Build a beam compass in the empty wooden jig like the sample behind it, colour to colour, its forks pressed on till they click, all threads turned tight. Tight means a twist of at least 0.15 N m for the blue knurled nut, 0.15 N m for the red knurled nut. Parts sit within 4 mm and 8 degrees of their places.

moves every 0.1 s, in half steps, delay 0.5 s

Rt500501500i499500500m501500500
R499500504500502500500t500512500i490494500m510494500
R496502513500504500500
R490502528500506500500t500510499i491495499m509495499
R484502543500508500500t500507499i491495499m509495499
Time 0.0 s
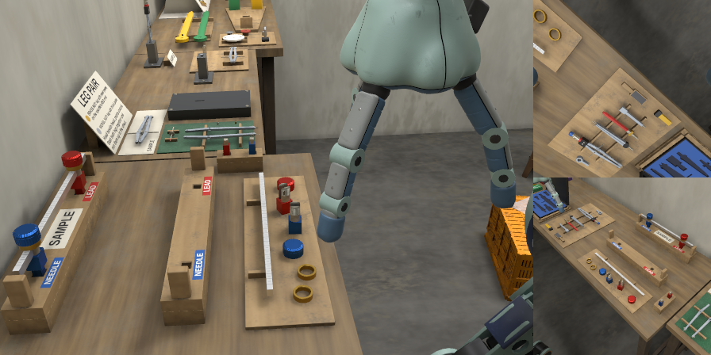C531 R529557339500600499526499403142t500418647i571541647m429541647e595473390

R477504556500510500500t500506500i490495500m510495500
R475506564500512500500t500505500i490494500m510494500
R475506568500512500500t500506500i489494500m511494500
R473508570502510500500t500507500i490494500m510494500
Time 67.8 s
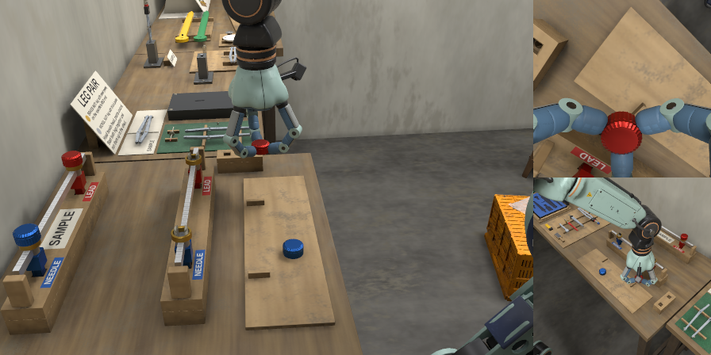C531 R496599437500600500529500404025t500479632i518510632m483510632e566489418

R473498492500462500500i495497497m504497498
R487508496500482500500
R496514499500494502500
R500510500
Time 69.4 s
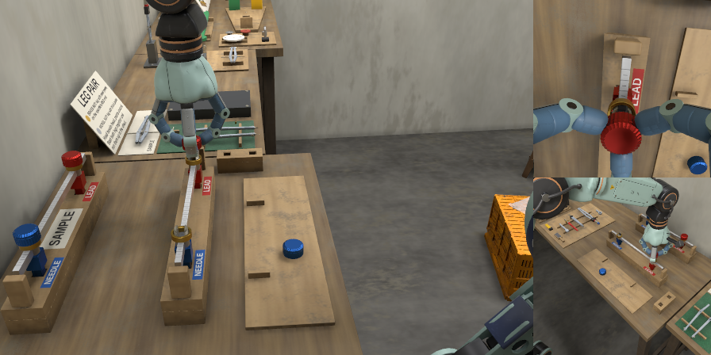C531 R472595429499600502593502462025t500479632i517510631m483509632e554503416

R500504500500588500500
R500502502498608500500
R500502502498610500500
R500504502500610500500
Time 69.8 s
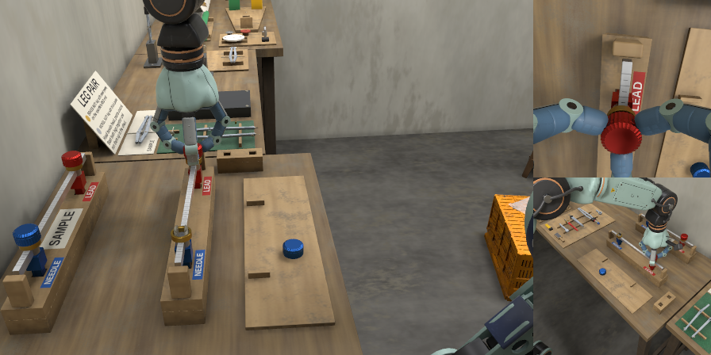C531 R472597429499600502592502461024t500479631i517509631m483509632e553504416

R500504500500610500500
R500502500498608500500
R500502500498610502500t500505498m506495496
R500502500500610502500
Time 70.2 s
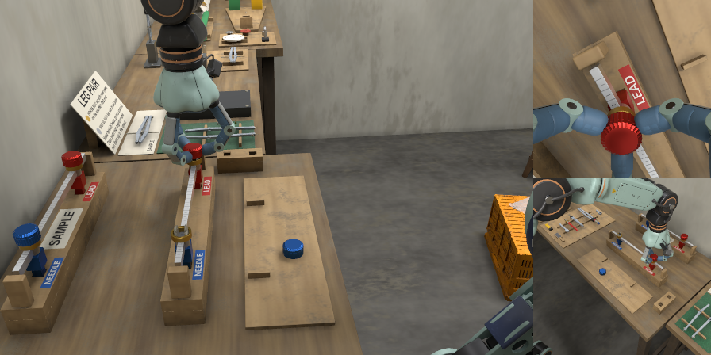C531 R472597429500600501550501414024t500479631i518509631m483510632e552505416

R500502500500608500500
R500504500500608500500
R500504500500612502500
R502502500500608502500
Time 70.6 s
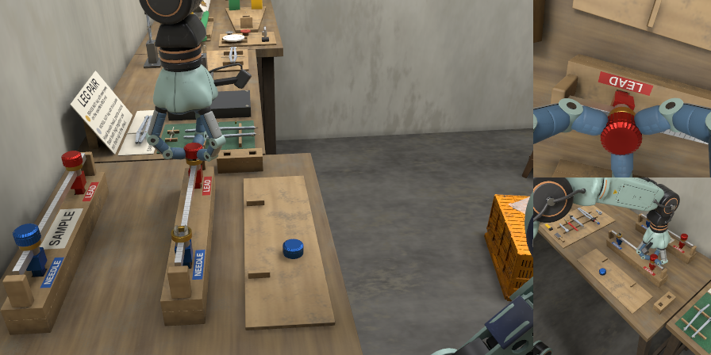C531 R472598429500600500470500405024t500479631i518509631m483510632e552506416

R502502500500608500500
R500502500500610500500
R500502498500608500500
R500502498500608502500
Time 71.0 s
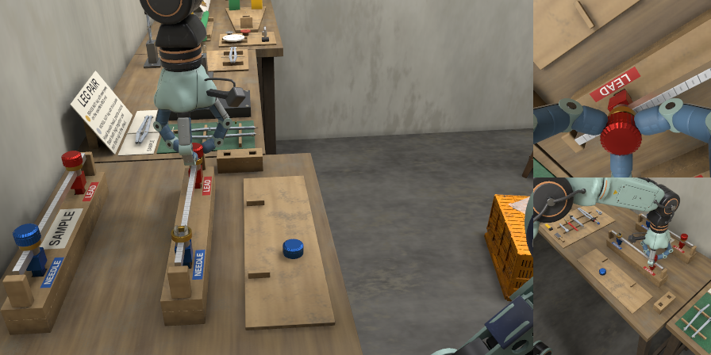C531 R472598430500600500409500459024t500479631i518509631m483509631e552506416

R500502500500610502500
R500502500500608500500
R500504500500608500500
R500504500500610500500
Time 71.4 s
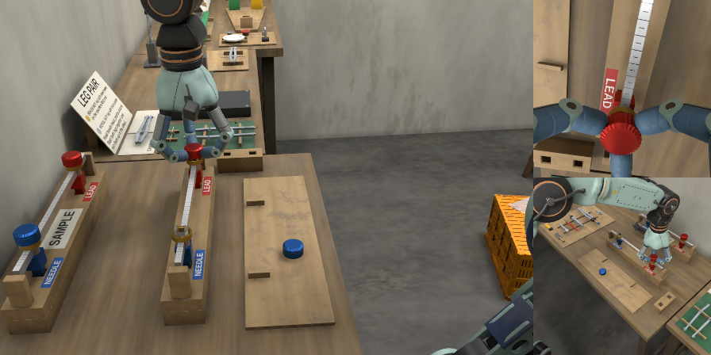C531 R472598430500600500408500539024t500479631i518509631m483509631e552506416

R500502500500612500500
R500502500502608502500
R500502500502610502500
R500502498500608500500
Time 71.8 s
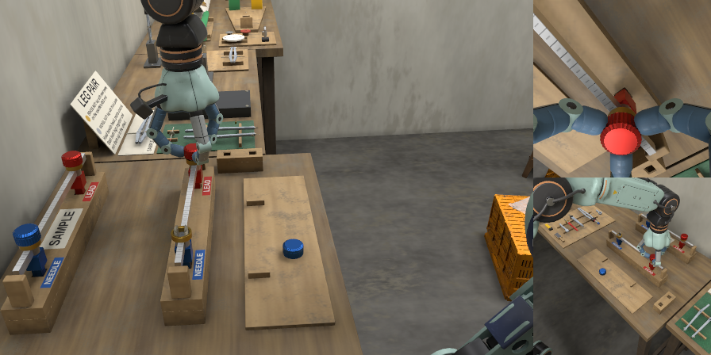C531 R472598429500600500466500594024t500479631i518509631m483509631e552506416

R500502500500608500500
R500502500500610500500
R500502500500602500500t500504498i494498497m505496497
R500502500500562500500t500501499i498499499m502499499
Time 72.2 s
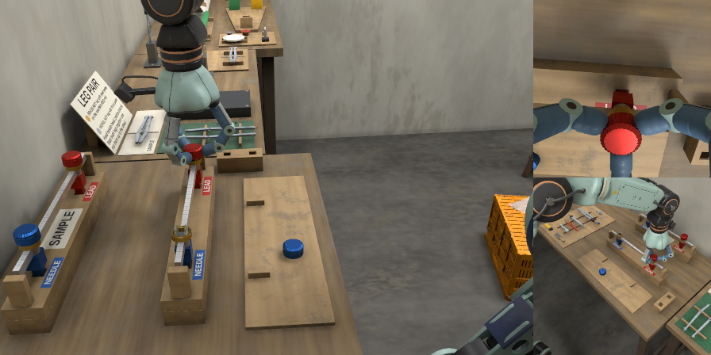C531 R472598429500600500548500588024t500479631i518509631m483509631e552505416

R500502500502512500500t500499500i501500500m499500500
R500502500500452500500t500497500i503501500m497502500
R500502500500406500500t500496500i503502500m497502500
R498500500500386500500
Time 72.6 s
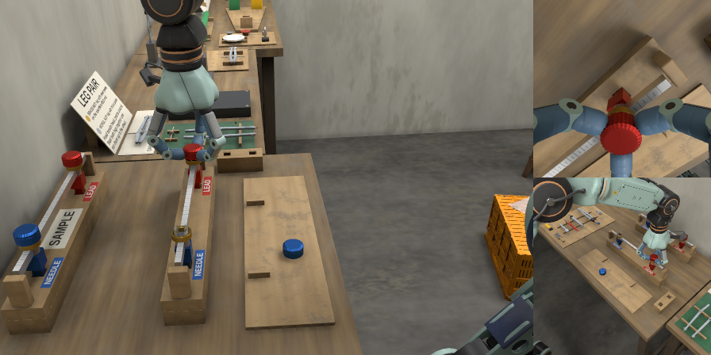C531 R472598429500600500597500524024t500479631i518509631m483509631e552506416

R498498500500382500500t500499500m498501500
R500500500500384498500t500500501i501501501m498501501
R500500500500384498500t500500501i501501501m498501501
R500500500498384500500i501501501m499501501
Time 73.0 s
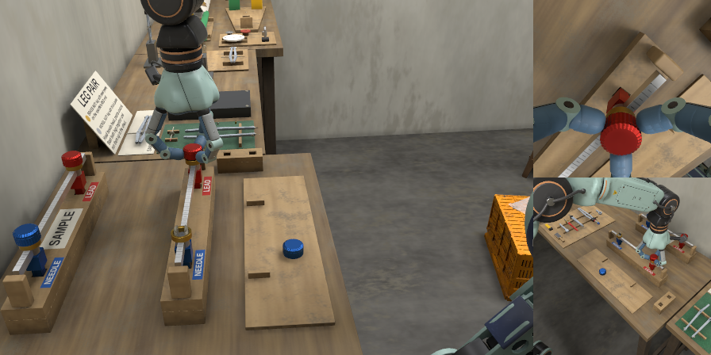C531 R472598429500600500595500532029t500476631i520510631m481510632e552506416

R500498500498384500500
R500498500500384500500i501501500
R500500500500382498500
R500502500500382498500
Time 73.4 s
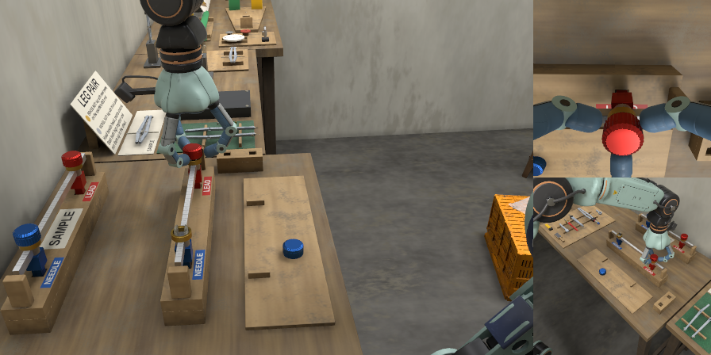C531 R472598429501600500534499594034t500474632i521511632m478512632e552506416

R500502500500382500500
R500500500500380500500
R500498500500380498500
R500500500500384498500
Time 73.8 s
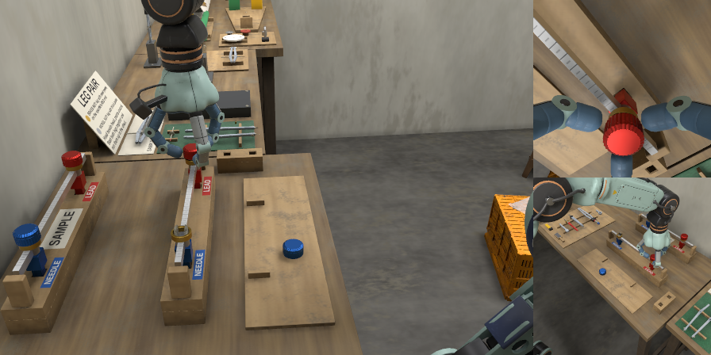C531 R472598429500600500449500586035t500474632i522512632m478512633e552505416

R500500500500382498500
R500500500500384498500
R500500500498382500500
R500500500498382500500
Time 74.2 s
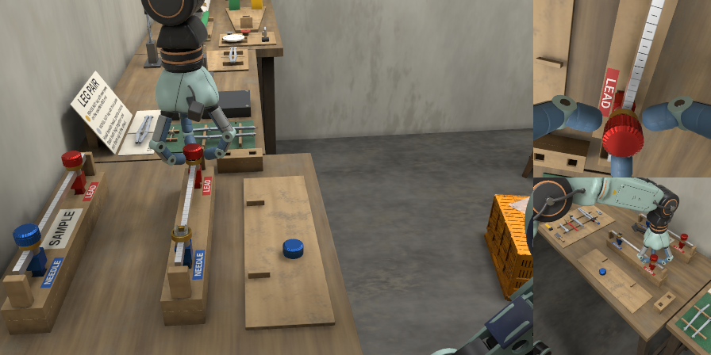C531 R472598429500600500401500513036t500474632i523513632m478512633e552505416

R500500500500382500500
R500500500500384500500
R500500500500382498500
R500500500500382498500
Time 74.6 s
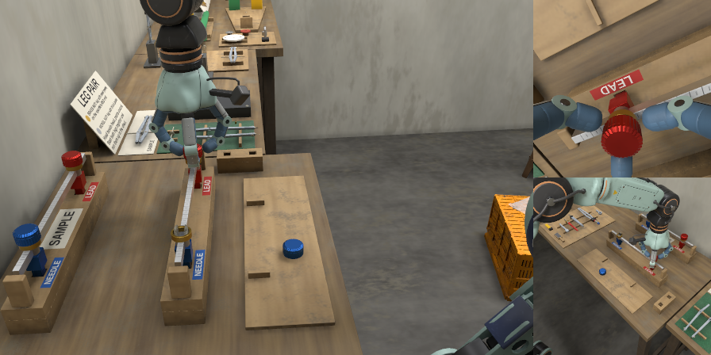C531 R472598429500600500428500431036t500474632i523513632m478512633e552506416

R500500500500382500500
R500500500500382500500
R500500500500390500500
R500500500500432500500
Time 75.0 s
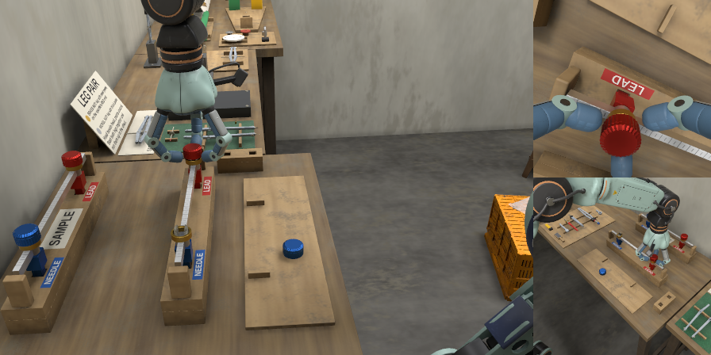C531 R472598429500600500508500400036t500474632i523513632m478512633e552505416

R500500500500478500500
hold
hold
R500500500500502500500t500505500i496498500m505498500
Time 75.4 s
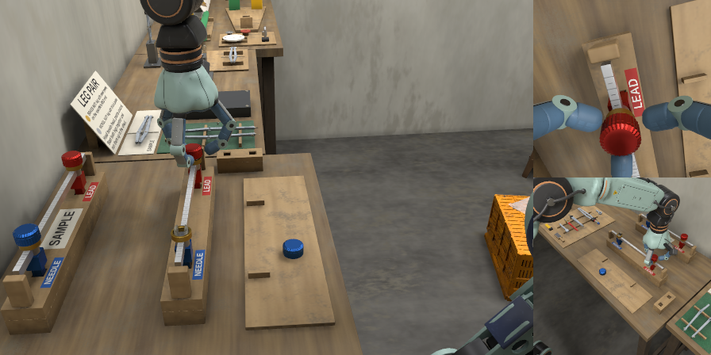C531 R472598429500600500583500445036t500474632i523513632m478512633e552506416

R500500500500512500500
R500500500500552500500i496498500m505498500
R500500500500592502500t500503500i496498500m504497500
R500500500500610502500t500499500i499500500m501499499
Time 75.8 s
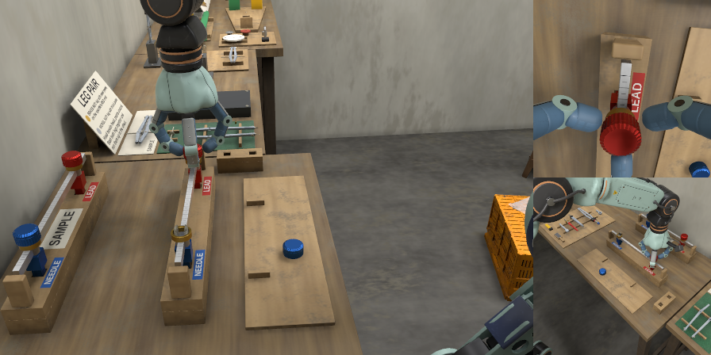C531 R472598429500600500593500462036t500474632i523513632m478512633e552506416

R500500500500618500500t500502498i496498497m504497496
R500500500500618500500t500505497i492496495m507495495
R500500500500618500500t500506496i491496494m508495494
R500498500500616500500t500505497i492496495m508495495
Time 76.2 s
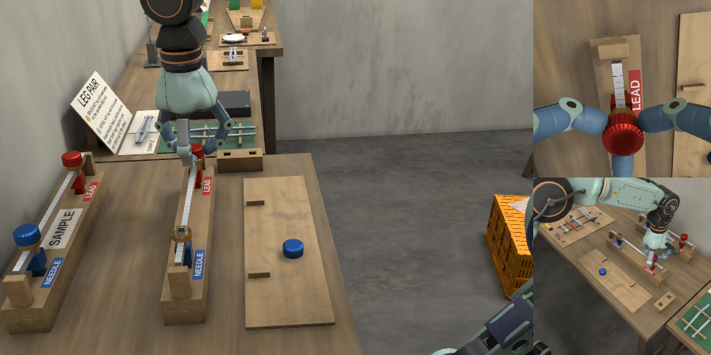C531 R472598429500600500579500439027t500479632i520511633m482511633e552506416

R500498500500618500500i493496496
R500498500502616502500
R500498500502616502500
R500500500500616500500
